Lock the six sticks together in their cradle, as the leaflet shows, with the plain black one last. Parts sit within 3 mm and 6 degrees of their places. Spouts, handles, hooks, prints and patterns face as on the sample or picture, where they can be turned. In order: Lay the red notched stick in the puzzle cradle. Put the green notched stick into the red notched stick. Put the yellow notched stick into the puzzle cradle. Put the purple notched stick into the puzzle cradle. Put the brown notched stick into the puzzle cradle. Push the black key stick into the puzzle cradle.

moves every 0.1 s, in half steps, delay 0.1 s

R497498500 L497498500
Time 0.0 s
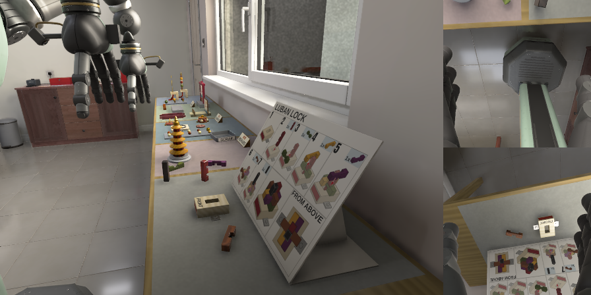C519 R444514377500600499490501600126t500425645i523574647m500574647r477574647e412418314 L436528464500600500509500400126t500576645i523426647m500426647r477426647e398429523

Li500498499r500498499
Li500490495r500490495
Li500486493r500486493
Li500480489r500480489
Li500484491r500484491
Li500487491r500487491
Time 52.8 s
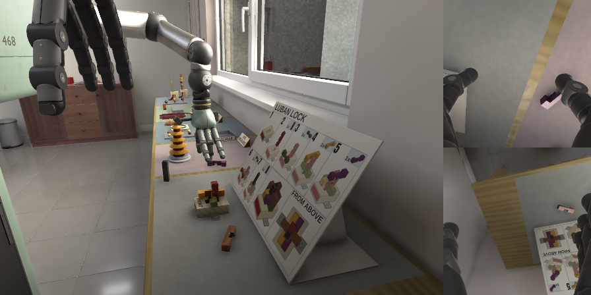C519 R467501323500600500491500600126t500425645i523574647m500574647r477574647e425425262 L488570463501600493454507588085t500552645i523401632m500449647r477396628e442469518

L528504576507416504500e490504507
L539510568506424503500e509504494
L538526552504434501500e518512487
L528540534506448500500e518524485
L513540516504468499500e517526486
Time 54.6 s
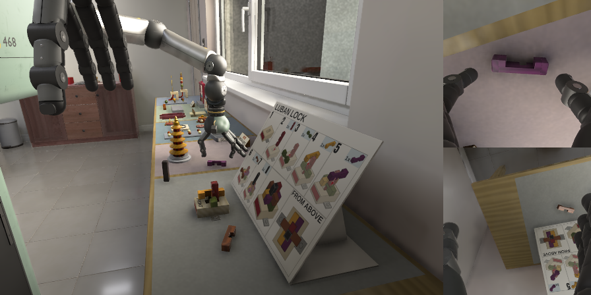C519 R467501323500600500491500600126t500425645i523574647m500574647r477574647e425425262 L498581484500600500401500516085t500552645i523401632m500449647r477396628e441475518

L492526500
L493530499
L497526500501498499500
L499520501
L499514501
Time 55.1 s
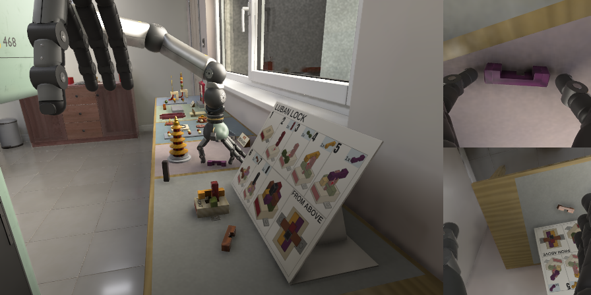C519 R467501323500600500491500600126t500425645i523574647m500574647r477574647e425425262 L497587484500600500401500515085t500552645i523401632m500449647r477396628e442478517

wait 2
L497502500
hold
Lt500498500i500497497m500502500r500501501
Lt500495500m500506500
Lt500491500m500509500
Lt500489500m500513500
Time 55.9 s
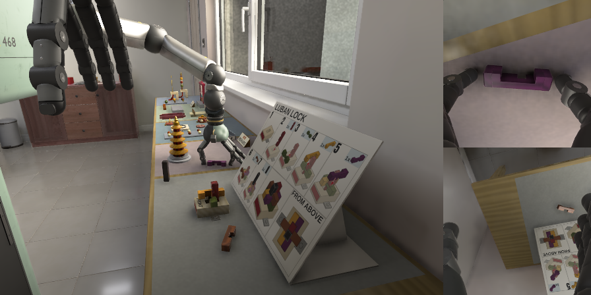C519 R467501323500600500491500600126t500425645i523574647m500574647r477574647e425425262 L497589484501600500401501515084t500551645i523401632m500450646r477397629e442479517

Lm500513500
Lt500492500m500513500
Lt500504500m500501500
Lt500502500i500497497m500506500r500501501
Lt500499500i500501500m500511500r500504504
L494498500500502503500i500504503r500508507
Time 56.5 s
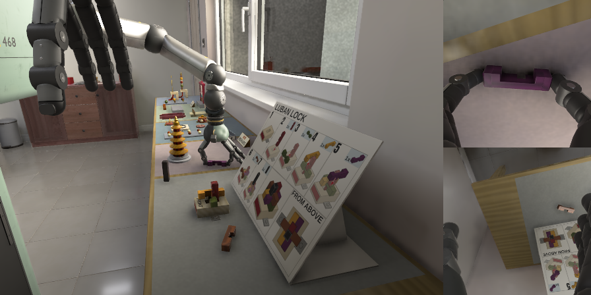C519 R467501323500600500491500600126t500425645i523574647m500574647r477574647e425425262 L498588484501600500401501515070t500546645i523401633m500458646r477397629e442479517

L494482500500512503500t500494500i500506504m500513499
L496460499500522503500t500493500i500504503r500507505
L494438494500534503500t500492500i500502501r500507505
L489424486499548504500m500510499e503454503
L472426463499566507500i500499500r500507504
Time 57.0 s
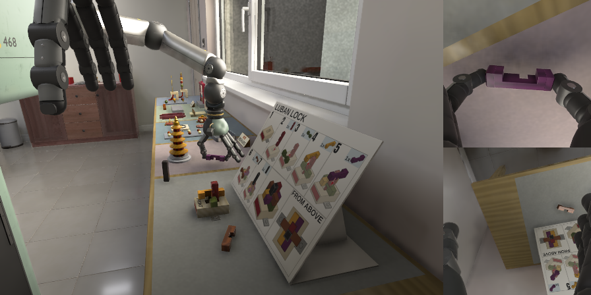C519 R467501323500600500491500600126t500425645i523574647m500574647r477574647e425425262 L497581484499600500405499531067t500546645i523411640m500461646r477407637e441475518

L459436442499578507500
L464460421496584507500r500505503e528462475
L476480411494586508500i500500499r500506503e550464456
L489488407494586508500i500502501r500506503e558478442
L500490407493586507500i500504502r500504502e560486432
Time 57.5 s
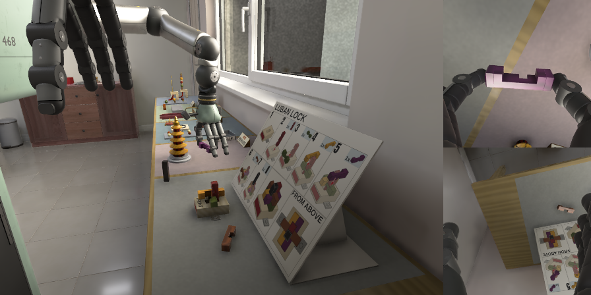C519 R467501323500600500491500600126t500425645i523574647m500574647r477574647e425425262 L489567467493600500450496586067t500546645i523412640m500461646r477415642e447464514

L506490407491588508500i500506503r500504502
L510488408489586508500
L513488411487582507500i500505502r500503501
L516488411487582507500i500505502
L519490405486586506500e544484408
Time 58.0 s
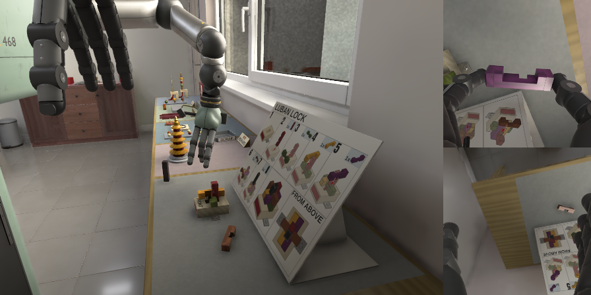C519 R467501323500600500491500600126t500425645i523574647m500574647r477574647e425425262 L490565441486599500528504596067t500546645i523418643m500461646r477421645e461460495

L519490402484584507500e540482401
L519490397484582507500
L522492394483580506500
L520504401484568504500
L516520419489550503500
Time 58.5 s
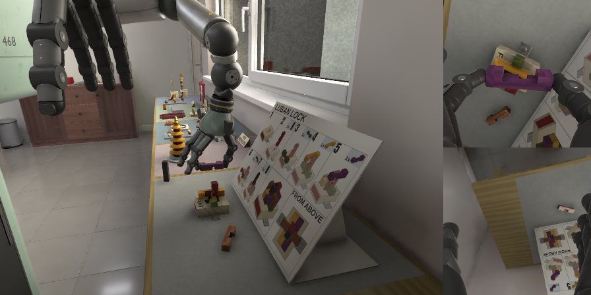C519 R467501322500600500491500600126t500425645i523574647m500574647r477574647e425425262 L496562413480598500587518545067t500546645i523422645m500461646r477423645e471457467

L507540453493530501500
L500552489
L499548504
L497532506
L497516503
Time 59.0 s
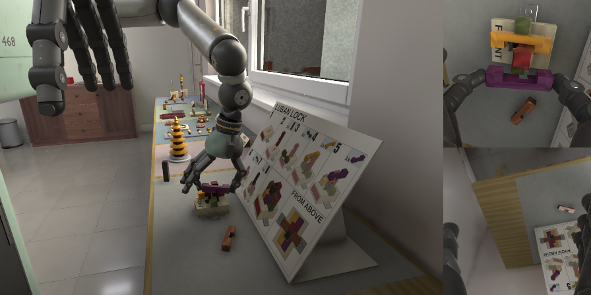C519 R467501323500600500491500600126t500425645i523574647m500574647r477574647e425425262 L498573402478598500595522522067t500546645i523422645m500461646r477423645e473464453

hold
hold
hold
hold
hold
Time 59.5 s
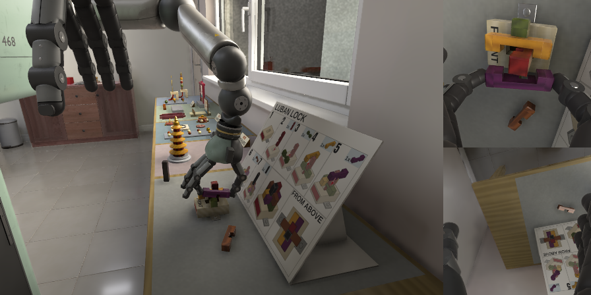C519 R467501322500600500491500600126t500425645i523574647m500574647r477574647e425425262 L498575402478598500595521522067t500546645i523422645m500461646r477423645e473466453

hold
L497498503
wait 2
L497498503
hold
L496500504
L491502511500500503500
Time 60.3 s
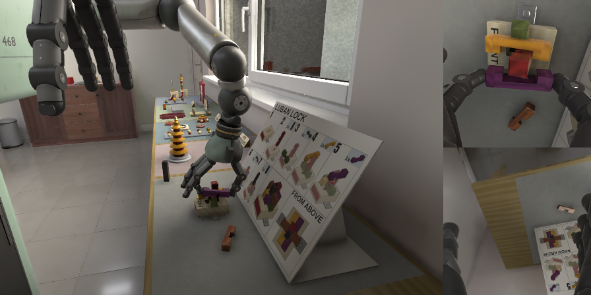C519 R467501322500600500491500600126t500425645i523574647m500574647r477574647e425425262 L498575402478598500595521522067t500546645i523422645m500461646r477423645e473466454

L489504514499500504500
L490504513
L491504508499500501500
L494504506
L496502504
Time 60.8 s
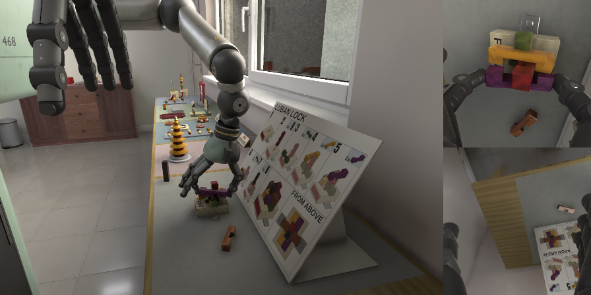C519 R467501323500600500491500600126t500425645i523574647m500574647r477574647e425425262 L496576405476597499595524522067t500546645i523422645m500461646r477423645e473466456

L494500503
L493500501
L493500501500500497500
L494502503501500490500
L493504501503502477500
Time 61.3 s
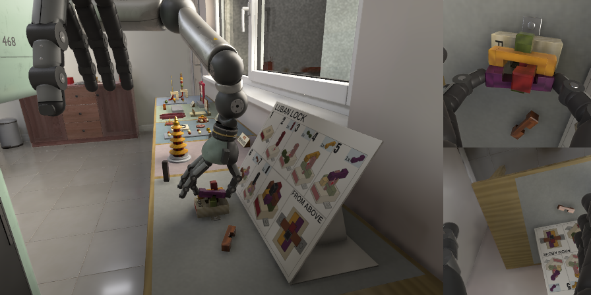C519 R467501322500600500492500600126t500425645i523574647m500574647r477574647e425425262 L495577405478597499595522522067t500546645i523422645m500461646r477423645e473467457

L492502500501500476500
hold
L499498501500500497500
hold
hold
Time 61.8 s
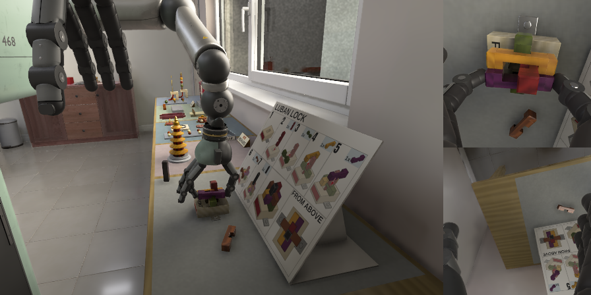C519 R467501323500600500491500600126t500425645i523574647m500574647r477574647e425425262 L495578405490599500597510522067t500546645i523422645m500461646r477423645e473465461

L499500501500500494500
L499502501500500489500
L499502501500500489500
L497502503501500490500
L499502501500500494500
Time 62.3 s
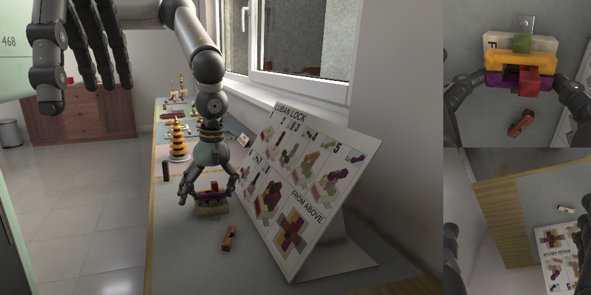C519 R467501323500600500491500600126t500425645i523574647m500574647r477574647e425425262 L495578405497600501597503522067t500546645i523422645m500461646r477423645e473465462

L499504501
hold
hold
hold
Lt500504499i500495498m500495500r500495498
Lt500503499
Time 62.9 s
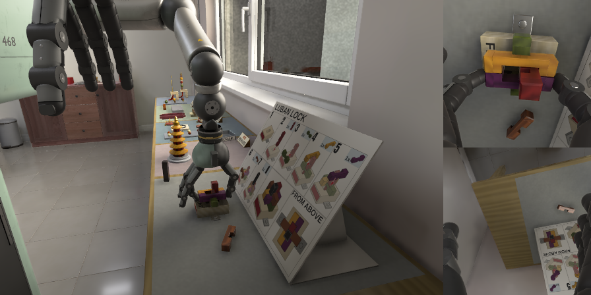C519 R467501322500600500491500600126t500425645i523574647m500574647r477574647e425425262 L495579405498600501597502522067t500546645i523422645m500461646r477422645e473466462

Li500495498r500495498
Lt500503499i500495498m500495500r500495498
Lt500502500i500495497m500495500r500495497
Li500495497m500495500r500495497
Lt500502501i500495497m500495500r500495497
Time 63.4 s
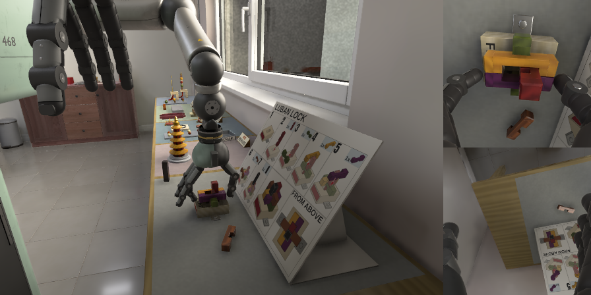C519 R467501322500600500491500600126t500425645i523574647m500574647r477574647e425425262 L495579405498600501597502522079t500550644i523414641m500454647r477415642e473466462

Lt500502501i500496497
Li500496497r500496497
Li500496497r500496497
Li500496497m500499500r500496497
Li500496497r500496497
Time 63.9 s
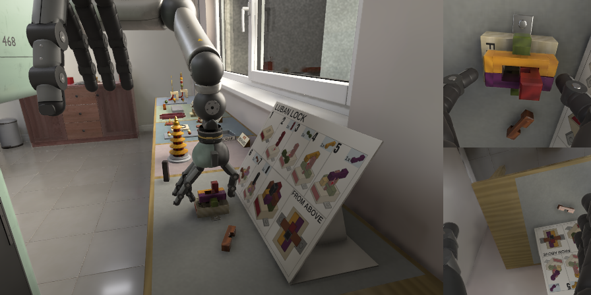C519 R467501322500600500491500600126t500425645i523574647m500574647r477574647e425425262 L495579405498600501597502522085t500552645i523408637m500450647r477408638e473466462

L499496501i500496497r500496497
L499478501i500496497r500496497
L500458497500496500500i500496497r500496497
L507458476501478499500i500496497r500496497
L517472449500456497500i500496497r500496497
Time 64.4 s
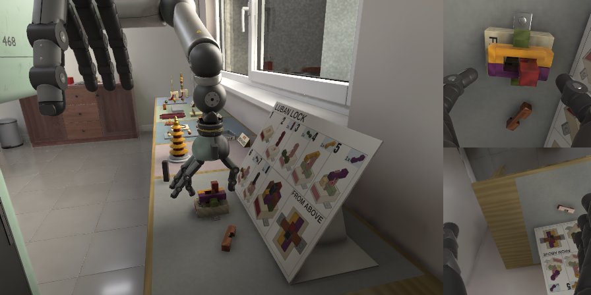C519 R467501323500600500491500600126t500425645i523574647m500574647r477574647e425425262 L496574404498600501597502525085t500553645i523402633m500449647r477403634e473463463

L524490431500432497500i500496497r500496497
L526506424501418499500i500496497r500497497
L526514424501416499500
L524518428500420497500r500499499
L520522438500432497500i500499499r500498499
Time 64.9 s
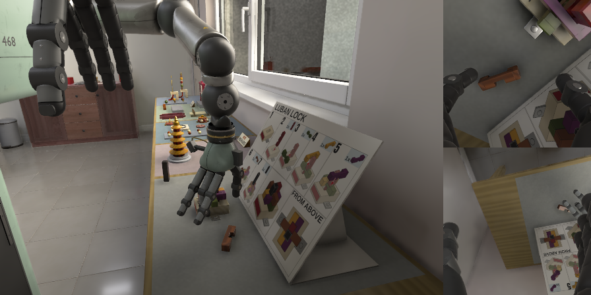C519 R467501322500600500492500600126t500425645i523574647m500574647r477574647e425425262 L502574384499600501558500581085t500553645i523397629m500449647r477401632e473470446

L516524451500446497500i500499499r500498499
L509526469500466497500r500498499
L504524487499482499500r500499499
L500514497499492499500r500499499
L499504501
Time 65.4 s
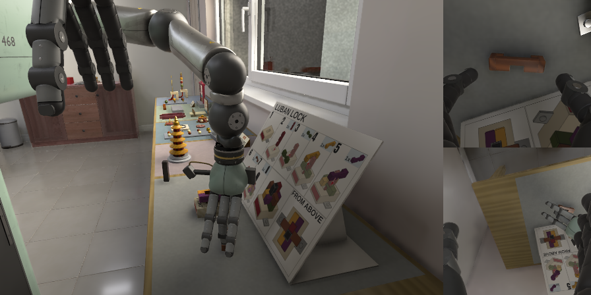C519 R467501322500600500491500600126t500425645i523574647m500574647r477574647e425425262 L506580374499600500525500597085t500553645i523397628m500449647r477399630e470479432

Lr500499499
Lr500499499
hold
Lr500499499
L497504503r500499499
L494518503
L493528501
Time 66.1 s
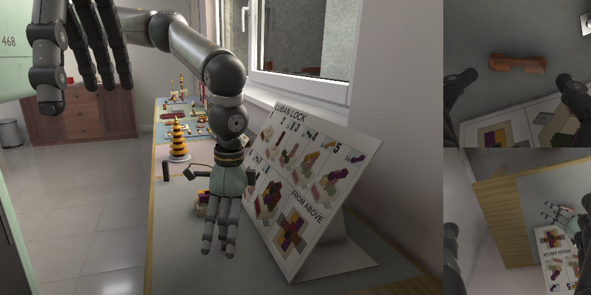C519 R467501322500600500491500600126t500425645i523574647m500574647r477574647e425425262 L506581374500600500525500597085t500553645i523397628m500449647r477397629e470480432

L496528501
L499522501
L499516501
L497510503
hold
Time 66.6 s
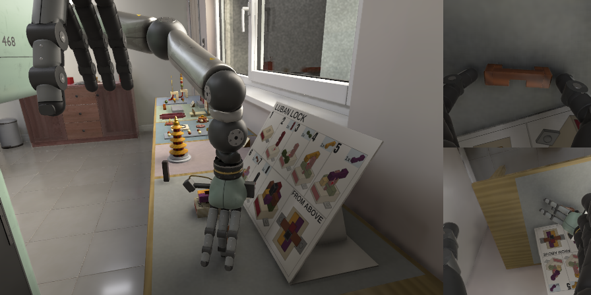C519 R467501322500600500491500600126t500425645i523574647m500574647r477574647e425425262 L505588374499600500525500597085t500553645i523397628m500449647r477397628e469484430

hold
hold
Lt500498499i500501501m500503500r500501501
Lt500495499m500506500
Lt500492499m500509500
L497502503t500490500m500512500
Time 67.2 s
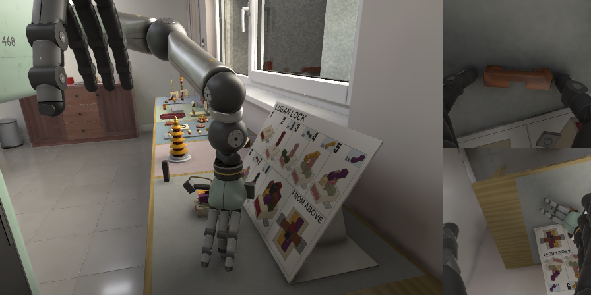C519 R467501322500600500491500600126t500425645i523574647m500574647r477574647e425425262 L505588374499600499525501597083t500551645i523397629m500450646r477397629e469485431

Lt500491500m500513500
Lm500513501
Lt500494500m500512501
Lt500505500m500504500
L497500506501502499500t500502500i500502502m500509500r500504503
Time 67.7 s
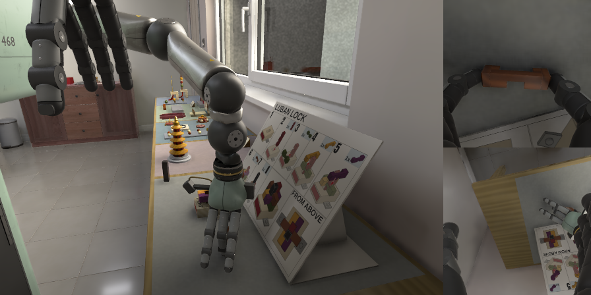C519 R467501322500600500491500600126t500425645i523574647m500574647r477574647e425425262 L505588374500600499525501597068t500543645i523397629m500456646r477398629e469485431

L494490508503514500500t500499500i500506505m500511499r500506505e503484494
L489478511503528500500i500508507m500509500r500506505
L479470513501544499500t500491499i500507506m500510499r500506505
L472468517501556501500i500506505r500506505
L466470523501570501500i500506505r500507505
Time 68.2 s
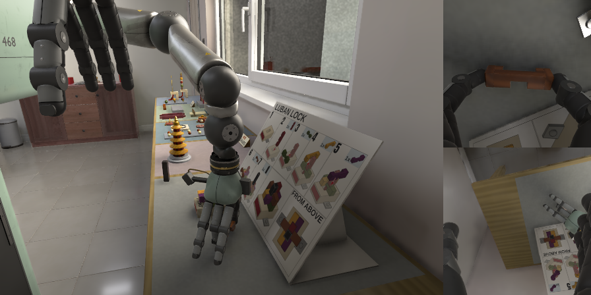C519 R468501322500600500491500600126t500425645i523574647m500574647r477574647e425425262 L503585376500600501544499590067t500545645i523404635m500460646r477404634e471479434

L462472524501580501500t500493500r500507504
L462474527503584503500i500504503r500507504
L463476525503584503500r500507504e504452513
L465476527501586504500r500507504
L467476530501588504500r500507504
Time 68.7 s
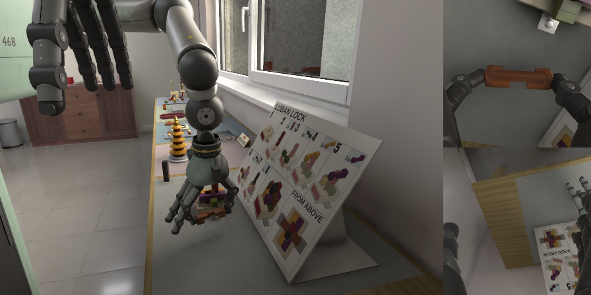C519 R467501323500600500491500600126t500425645i523574647m500574647r477574647e425425262 L494578382500600502593499536067t500545645i523412640m500460646r477414641e473468441

L476476532501586504500
L480474534501586504500
L486472537501586504500e494446511
L491472540501586504500
L498472544501588504500
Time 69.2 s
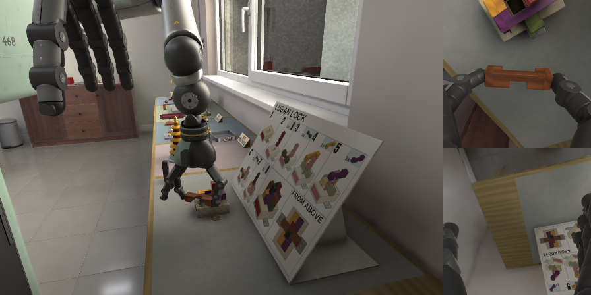C519 R467501323500600500491500600126t500425645i523574647m500574647r477574647e425425262 L488571390500600504590502456067t500545645i523411640m500460646r477420645e472454445

L504472547501584504500
L508474548501580507500e494472531
L510482547501572507500e498492538
L507510535500552503500e504520530
L501534518500528500500e507534510
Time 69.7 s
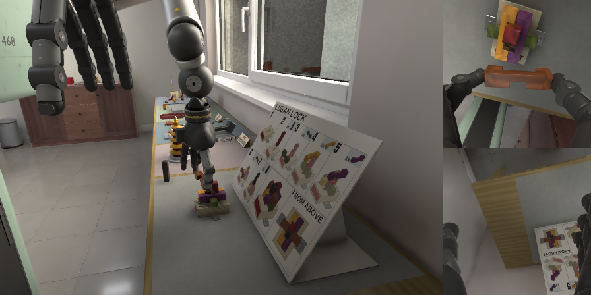C519 R467501322500600500491500600126t500425645i523574647m500574647r477574647e425425262 L490565403499600506534506406067t500545645i523411640m500460646r477420645e471444453

L499538507
L499528501500502500500
L499516501
hold
L497498503
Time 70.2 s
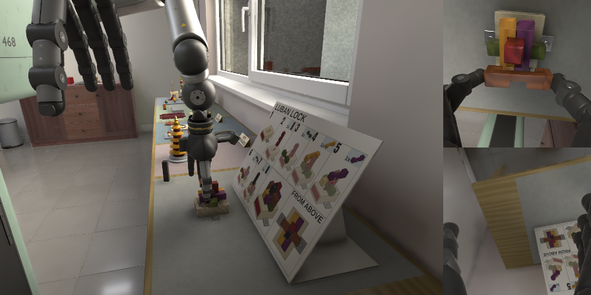C519 R467501322500600500492500600126t500425645i523574647m500574647r477574647e425425262 L490573405499600506521506403067t500545645i523411640m500460646r477420645e472451454

hold
L499498501
L504502504501500499500
L507504507500500497500
L506504509
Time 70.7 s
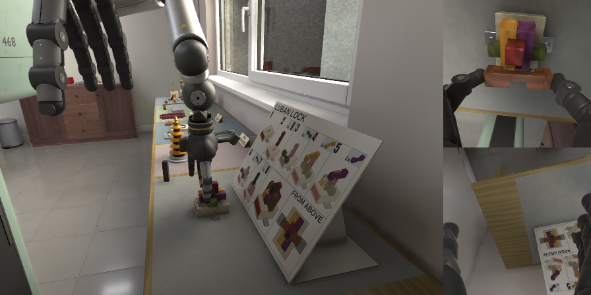C519 R467501323500600500491500600126t500425645i523574647m500574647r477574647e425425262 L491573405500600506522506403067t500545645i523411640m500460646r477420645e472451454

L503504508
L501504504
L499504501e503516506
L497502503e503520511
L497502506499500499500e501516516
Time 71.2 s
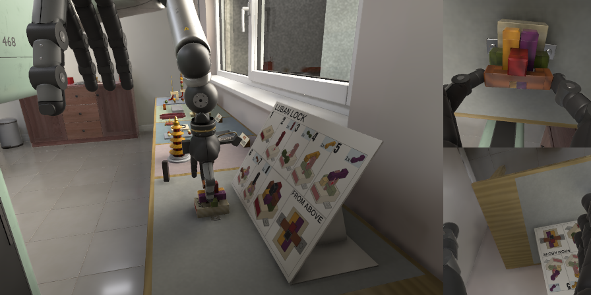C519 R467501322500600500491500600126t500425645i523574647m500574647r477574647e425425262 L492574406501600506522506403067t500545645i523411640m500460646r477420645e472453455

L496502507496500493500e500512520
L496502504493502490500e499506521
hold
L497500503
hold
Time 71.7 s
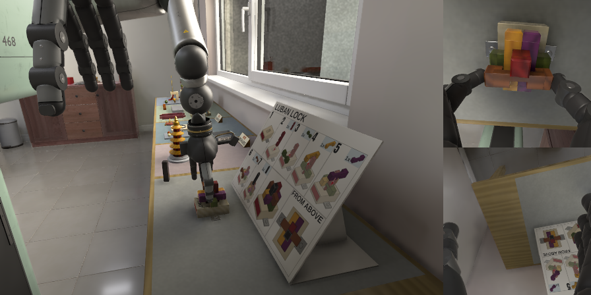C519 R467501323500600500491500600126t500425645i523574647m500574647r477574647e425425262 L492575407505600503521502402067t500545645i523411640m500460646r477420645e472455460

hold
L499500501499500493500
L499502501497502489500e500512514
L499502501497502489500e500518517
L497502503499500490500e500518514
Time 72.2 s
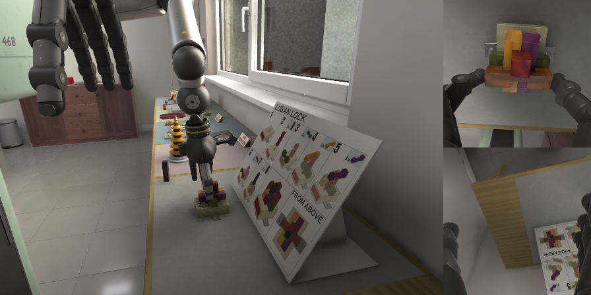C519 R467501322500600500492500600126t500425645i523574647m500574647r477574647e425425262 L492576407509600502520500402067t500545645i523411640m500460646r477420645e472456462

L499502501
L501500501500500500500
L503500503499500504500
L501500501497500508500
L503500503497500514500
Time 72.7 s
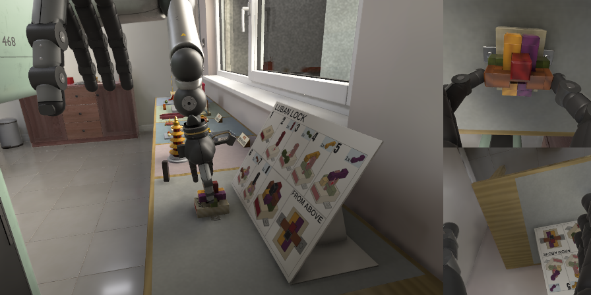C519 R467501322500600500491500600126t500425645i523574647m500574647r477574647e425425262 L492577407512599501520498402067t500545645i523411640m500460646r477420645e472458464

L504500504497500514500
L503500503497500508500
hold
hold
hold
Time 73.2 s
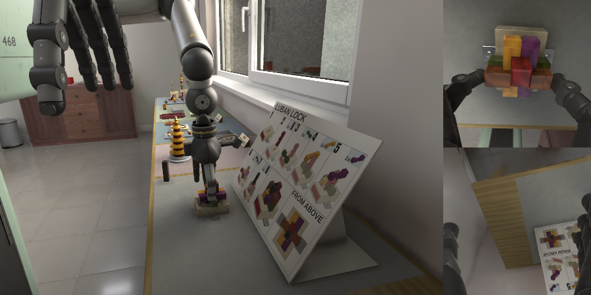C519 R467501323500600500491500600126t500425645i523574647m500574647r477574647e425425262 L493577408503600499520498402067t500545645i523411640m500460646r477420645e472459465

hold
L501498501501500501500
L506498500
L508498500
L506498503
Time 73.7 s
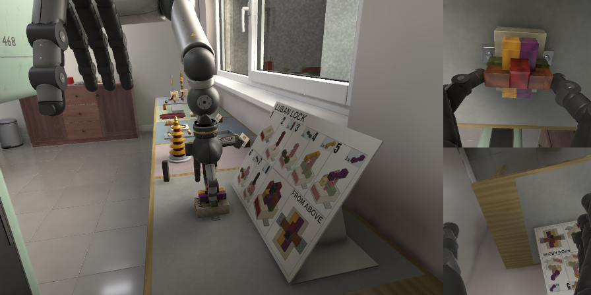C519 R467501322500600500491500600126t500425645i523574647m500574647r477574647e425425262 L494577407502600499520499402067t500545645i523411640m500460646r477420645e472459464

hold
hold
L499498501
hold
hold
hold
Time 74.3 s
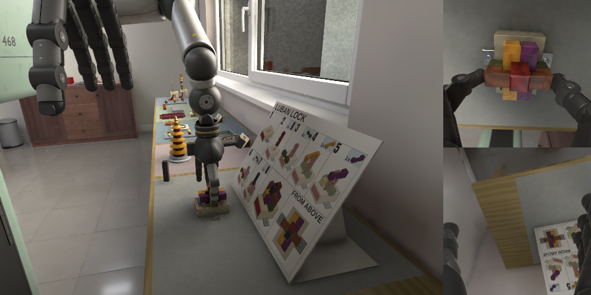C519 R467501323500600500491500600126t500425645i523574647m500574647r477574647e425425262 L495577407502600499520499402067t500545645i523411640m500460646r477420645e472459464

Lt500507499i500498499m500495500r500495498
hold
Lr500495497
Lt500507499m500495500r500496498
Lt500504500m500495500
Lm500495500r500495497
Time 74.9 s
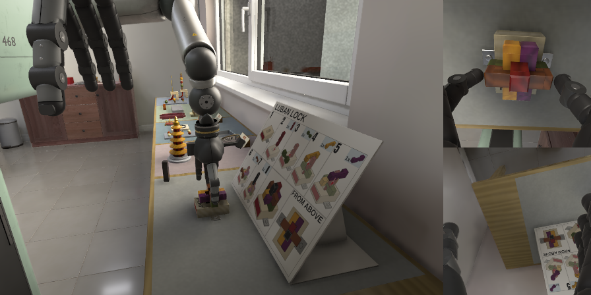C519 R467501322500600500491500600126t500425645i523574647m500574647r477574647e425425262 L495577407502600499520499402078t500551644i523411640m500455646r477415642e472459464

Lm500495500r500498499
Lm500495500r500498499
Lt500501501m500495500
Lm500496500
Lm500496500r500498499
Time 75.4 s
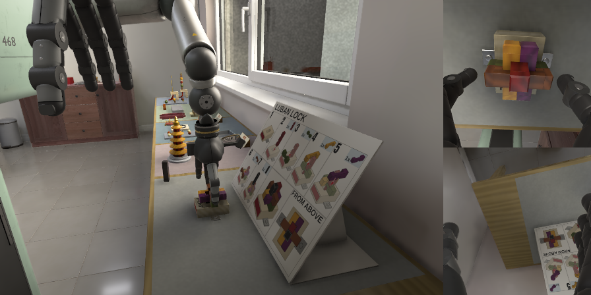C519 R467501322500600500491500600126t500425645i523574647m500574647r477574647e425425262 L495577407502600499520499402088t500554644i523411640m500448647r477411640e472459464

Lt500502500
L499496501t500496500i500486489m500502500r500487489
L499478501t500493500m500507500r500487490
L496458501500496500500t500489500m500510500
L483440511500486500500t500490500m500511500
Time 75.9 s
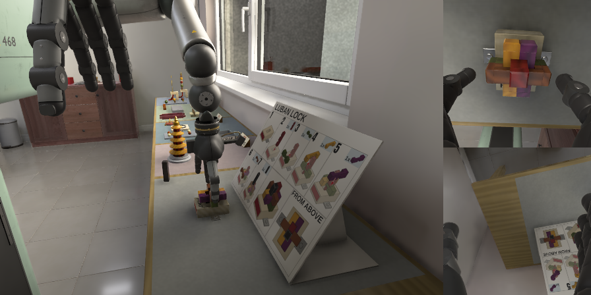C519 R467501322500600500491500600126t500425645i523574647m500574647r477574647e425425262 L495574407503600499521499402084t500551645i523400632m500449647r477400632e472458464

L463436522499472501500m500512500
L436450541499456501500t500495500m500512500
L414472558499442501500t500496500m500512500
L404486568500430503500t500494500m500512500
L404496573500422503500t500492500m500512500e469506579
